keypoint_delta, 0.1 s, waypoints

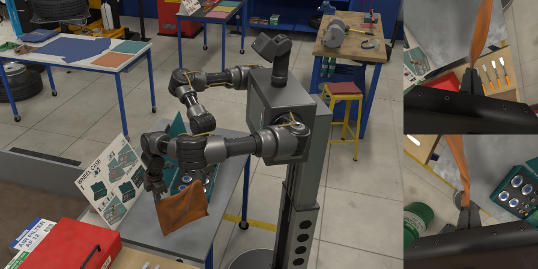R -14 1069 1283, 0 100 0, -56 0 83, 2. L -198 1068 1159, 0 100 0, 55 0 -83, 2. Base. Camera 2168, -1 54 84, 100 2 0

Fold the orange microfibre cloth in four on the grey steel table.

R505500493501500496497500504 L504500493503499497498499504 B500500500
